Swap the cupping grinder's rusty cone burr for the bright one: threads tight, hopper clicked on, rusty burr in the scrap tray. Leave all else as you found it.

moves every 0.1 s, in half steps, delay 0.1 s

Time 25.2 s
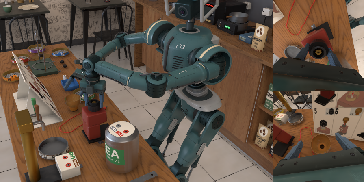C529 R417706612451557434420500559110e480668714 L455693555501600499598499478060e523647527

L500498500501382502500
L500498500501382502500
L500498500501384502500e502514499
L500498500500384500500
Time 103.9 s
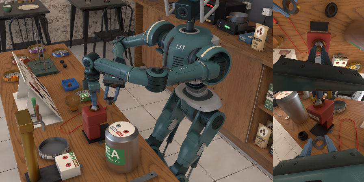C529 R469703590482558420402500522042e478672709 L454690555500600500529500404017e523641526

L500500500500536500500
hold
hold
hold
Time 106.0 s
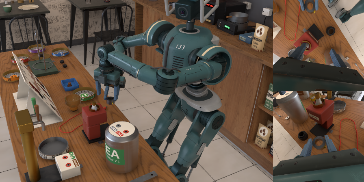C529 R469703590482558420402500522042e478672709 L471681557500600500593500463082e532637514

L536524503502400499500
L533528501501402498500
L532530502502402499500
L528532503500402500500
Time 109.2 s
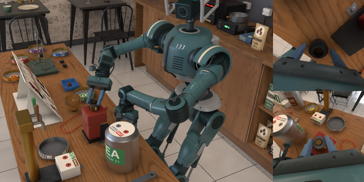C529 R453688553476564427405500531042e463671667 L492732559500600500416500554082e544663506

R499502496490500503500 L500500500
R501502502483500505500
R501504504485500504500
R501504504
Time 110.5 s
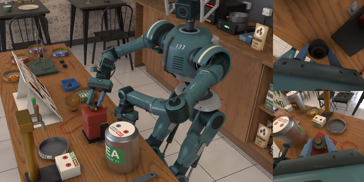C529 R453689553475557422405500531042e465675670 L492732559500600500416500554060e544664506

R500500500
R500508500
R500514500
hold
hold
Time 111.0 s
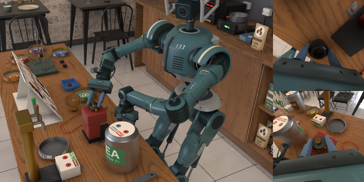C529 R453690553475557422405500531042e465676670 L492732559500600500416500554060e544664506

hold
R500506500502500499520
hold
hold
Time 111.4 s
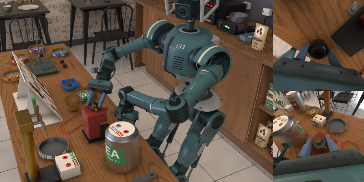C529 R454691553475557422405500530048e465676670 L492732559500600500416500554060e544664506

hold
hold
hold
R504486514
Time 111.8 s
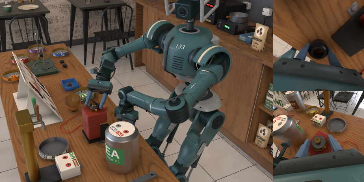C529 R453691553475558422405500531062e465676670 L492732559500600500416500554060e544664506

R511462534
R505454559500502500540
R488468578500506500540
R464496584500510500540e510480582 L498478501500498500500
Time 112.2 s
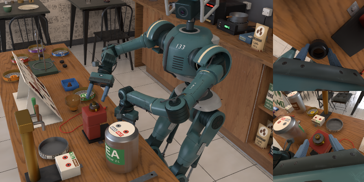C529 R454685562474557422405500532072e464673676 L492732559500600500416500554060e544664506

R449520582500514500534e518486582 L496442499500494500500
R440532578499514498500 L485410498500482500500
R436536577500514500500 L472396497499464498500
R434536578500516500500 L460392498499450498500
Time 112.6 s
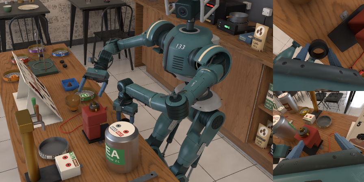C529 R443688579467557425408500540108e468670692 L490719558500600500411500546060e543659505

R436536577500516500500 L454392498500444500500
R436536577500516500500 L451394496500444500500
R436536579500516500500 L451394496502444499500
R436538577500516500500 L447398495500442500500
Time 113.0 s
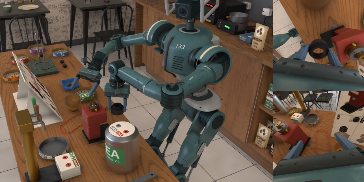C529 R430696595459557429414500550110e474668705 L480697558500600500400500508060e537649508

R435538575500514500500e520482538 L439404496500438500500
R444544561500512500500e512488524 L422428496500438500500
R458552536500508500500 L403460495500438500500
R474548513 L412504495500450500500
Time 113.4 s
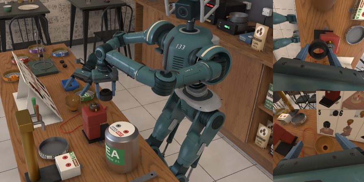C529 R418705609453557433419500558110e478665713 L466679557501600500406501465060e529639517

R488526503500502500500 L437546496501468502500
L468566496499484502500
L489560497
L498540499
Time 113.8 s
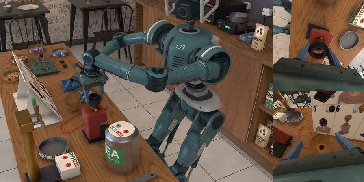C529 R416710610452557434419500559110e478667712 L455687556500600500416500446060e523641526

L500520500
hold
hold
R497520495
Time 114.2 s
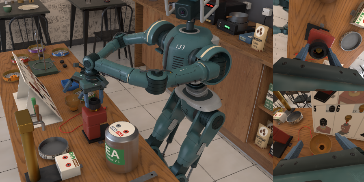C529 R416710610452557434419500559110e478667712 L454691556500600500416500446060e523643526

R493540489 L499500498
R491552488 L499504498
R489548489 L499508498
R492540492 L500512500
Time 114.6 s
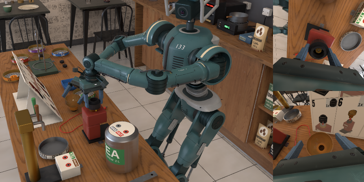C529 R414718608452558434419500559110e478671709 L454692556500600500416500446060e523643526

R494530493 L500514500
R497516497
L502514499
hold
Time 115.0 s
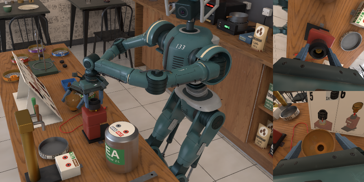C529 R413723607452557434419500559110e477674707 L454692556500600499416499446060e523644526

R498500501
R498500501500500500464
hold
hold
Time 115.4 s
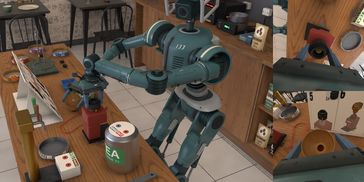C529 R413723607452557434419500559103e477674707 L454692556499600499416499446060e523644526

hold
hold
hold
hold
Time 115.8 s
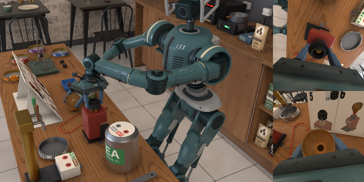C529 R413723607452557434419500559082e477674707 L454692556499600499416499446060e523644526

L501502498
L503496497
L501494498
L501496498
L501502498
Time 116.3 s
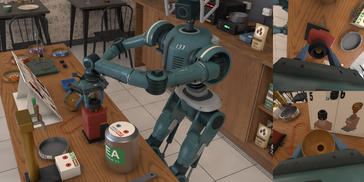C529 R413723607452557434419500559082e477674707 L454692556500600500416500446060e523644526

L501506498
L501510498
L499510498
L502510499
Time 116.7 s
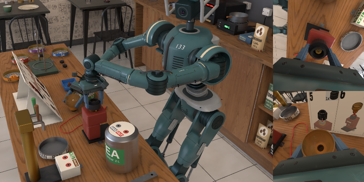C529 R413723607452557434419500559082e477674707 L454692556499600500416500446060e523644526

hold
hold
R499462498 L502508499499546498500
R499422498 L500510500499594498500
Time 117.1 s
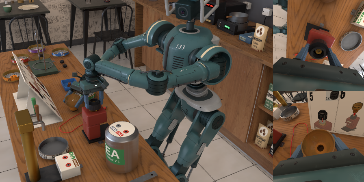C529 R413723607452557434419500559082e477674707 L454692555499600500416499446060e523644526

R500402500e491458515 L502510499498618499500
R502416499502500499500e490460511 L502510499498618499500
R500448500 L500510500498618499500
L500510500498618499500
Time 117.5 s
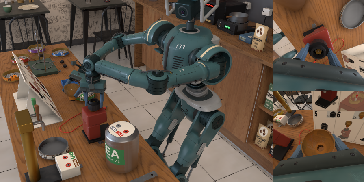C529 R413704607452558434419500559082e476667709 L454693555500600501403499525060e523644526

L500508500498620501500
L500508500498620501500
L500508500498620501500
R499500498 L500508500498620501500
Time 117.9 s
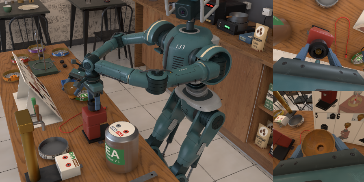C529 R413703607452558434419500559082e476666709 L454693555500600501445500584060e523643526

L500508500498620501500
L500508500498618501500
L500508500499618502500
L500508500499620502500
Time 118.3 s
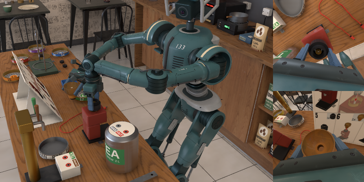C529 R413703607452558434419500559082e475666709 L454693555501600501535499594060e523643526

L500508500499620502500
L500508500499618502500
L500508500499618502500
L500508500499620502500
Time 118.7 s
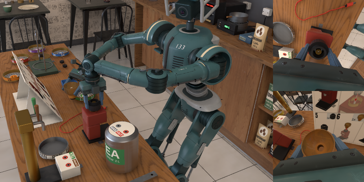C529 R413703607452558434419500559082e475666709 L454693555501600501589499546060e523642526

L498508501499620502500
L498508501499620504500
L498508501499618504500
L498508501501618504500
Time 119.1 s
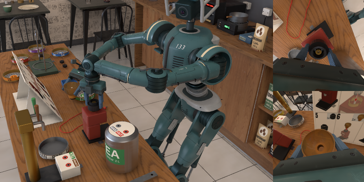C529 R413703607452558434419500559082e475666709 L454693555501600500589499455060e523642526

L498508501501620502500
L498508501501620502500
L498508501502618501500
L498508501502612501500
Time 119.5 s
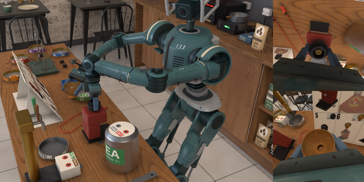C529 R413703607452558434419500559082e475666709 L454693555501600499536499407060e523642526

L498508501502574501500
hold
hold
hold
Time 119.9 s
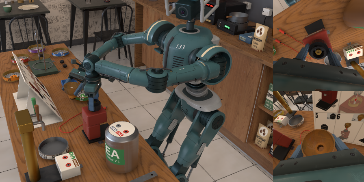C529 R413703607452558434419500559082e475666709 L454693555500600499485499401060e523642526

hold
hold
R498502499
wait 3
L498506501502454499510
L498506501502408499500
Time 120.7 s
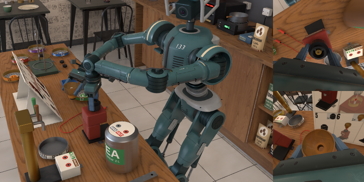C529 R413703606452558434419500559082e475666709 L454693555500600499485499401060e523642526

L498506501502386501500
L501502502502384501500
L501498502502382499500
L500498500502382499500
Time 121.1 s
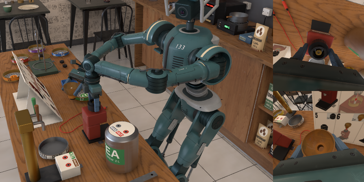C529 R413703606452558434419500559082e475666709 L454694555500600500554500416070e523642526

L500500500500384500500
L502500499500384500500
L500498500502382499500
L500498500502382499500
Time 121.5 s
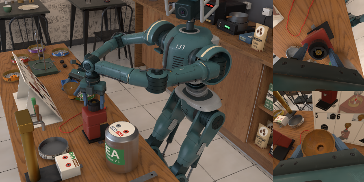C529 R413703606452558434419500559082e475666709 L454694555500600500599500483070e523642526

L500500500500382500500
L500500500500384500500
L500500500500384500500
L500498500502382499500
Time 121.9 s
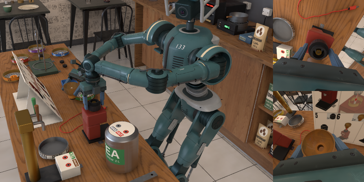C529 R413703606452558434419500559082e475666709 L454694555500600500579500562070e523642526

L500500500502382499500
L500500500500384500500
L500500500500384500500
L500498500500390500500e498506501
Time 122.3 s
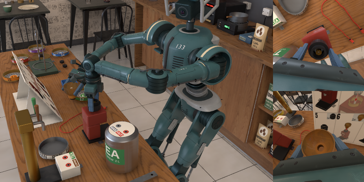C529 R413703606452558434419500559082e475666709 L454694555500600500507500600070e523642526

L502498499502428499500
hold
L500500500500496500500
L500500500500500500479
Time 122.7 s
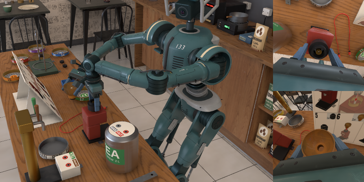C529 R413704606452558434419500559082e475666709 L455693555500600501456499590070e523643525

hold
hold
L499500498
L499500498498508501500
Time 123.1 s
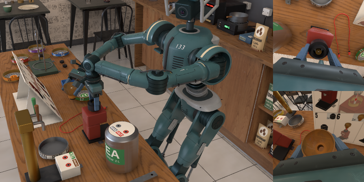C529 R413704606452558434419500559082e475666709 L455693555500600501456499590060e523643525

L499500498498546501500
L499500498498590501500
L499500498498612501500
L499500498498616501500
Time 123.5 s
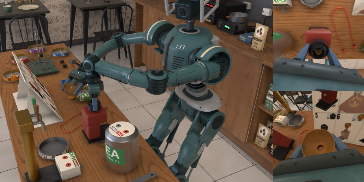C529 R413703606452558434419500559082e475666709 L455693555500600501486499599059e523643525

L499500498498618501500
L499500498499618502500
L500500500499618502500
L500500500499618502500
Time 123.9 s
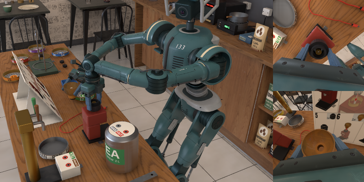C529 R413704606452558434419500559082e475666709 L455693555501600501564499577059e523643526

L500500500499618502500
L500500500499618504500
L500500500499618504500
L500500500499618504500
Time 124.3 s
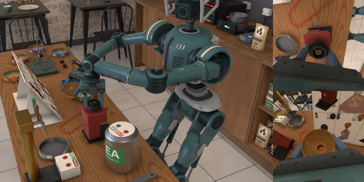C529 R413704606452558434419500559082e475666709 L454694555502600500600498504059e523642526

L500500500501618504500
L500500500501618504500
L500500500501618504500
L500500500503616503500
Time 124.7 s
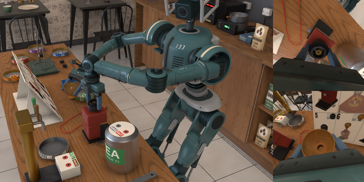C529 R413704606452558434419500559082e475666709 L454694555501600499570498428059e523642526

L500500500502616501500
L500500500502610501500
L500500500502572501500
hold
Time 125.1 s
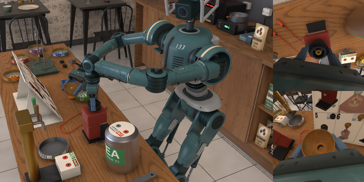C529 R413704606452558434419500559082e475666709 L454694555500600499496499400059e523642526

hold
hold
L502500499502454501511
L500500500502408501500
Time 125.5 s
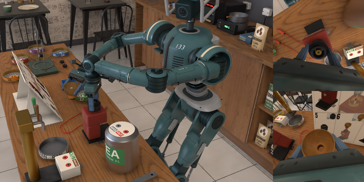C529 R413704606452558434419500559082e475666709 L454694555500600499483499401059e523642526

L500500500502384501500
L500500500502382499500
L500500500502382499500
L500500500502382499500
